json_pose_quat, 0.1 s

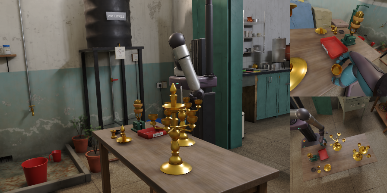R 306 351 37, 26 31 -91, 77 -64 0, 48, tips 15 15 124, 24 79 126, 6 78 125, -10 40 66, -21 39 59. Base. Camera 990 1696 462, -34 -93 -15, -94 35 -5
{"arm": {"position": [0.306, 0.351, 0.037], "rotation": [0.088, -0.885, -0.417, -0.188], "gripper": 0.048, "thumb": [0.015, 0.015, 0.124], "index": [0.024, 0.079, 0.126], "middle": [0.006, 0.078, 0.125], "ring": [-0.010, 0.040, 0.066], "little": [-0.021, 0.039, 0.059]}, "base": [0.000, 0.000, 0.000]}

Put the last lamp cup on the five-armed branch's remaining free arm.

{"arm": {"position": [0.307, 0.351, 0.036], "rotation": [0.089, -0.885, -0.417, -0.188], "gripper": 0.044, "thumb": [0.015, 0.018, 0.124], "index": [0.024, 0.075, 0.126], "middle": [0.006, 0.075, 0.126], "ring": [-0.010, 0.039, 0.066]}}
